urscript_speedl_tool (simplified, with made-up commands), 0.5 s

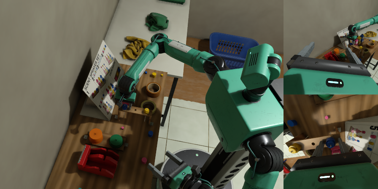R 21 1293 897, 0 100 0, -99 0 17, 50. L 165 981 433, -72 13 69, 68 38 63, 110. Camera 1426, 7 79 61, 100 -9 0

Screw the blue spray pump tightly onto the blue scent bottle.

right: speedl(in_tool([0.001, 0.000, 0.000, -0.01, -0.01, 0.00]), a=5)
right: rq_move(255)
left: speedl(in_tool([0.000, 0.000, 0.000, 0.00, 0.00, 0.00]), a=5)
left: rq_move(0)
